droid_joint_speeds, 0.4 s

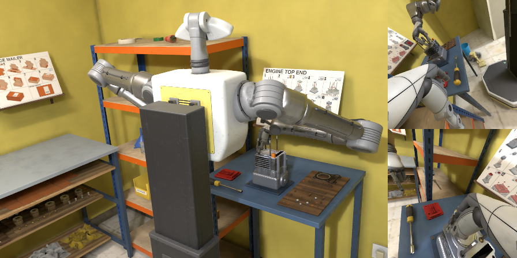R joints 46 47 -72 132 39 -53 61, 447 8 180, -25 27 -93, 73 68 0, 0, tips 17 41 134, 18 60 136, 7 48 73, -11 45 65. L joints 15 101 -65 140 80 -16 -36, 310 359 117, 0 0 -100, -30 95 0, 74, tips 9 10 133, 16 -112 134, 6 -47 81, -11 -43 72. Torso joints 880. Base. Camera -934 -777 817, 73 61 -31, 62 -78 -8

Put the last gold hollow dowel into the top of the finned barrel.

[0.01, 0.00, 0.00, -0.01, 0.01, 0.00, 0.00, 0.98, -0.001, -0.010, 0.001, -0.002, 0.009, 0.000, 0.000, 0.000, 0.000, 0.000, 0.000, 0.000, 0.00, 0.00, 0.00, 0.00, 0.01, 0.00, 0.00, 0.29, 0.000, 0.000, 0.000, 0.000, 0.000, 0.000, 0.000, 0.000, 0.000, 0.000, 0.000, 0.000, 0.000, 0.000, 0.000, 0.000]
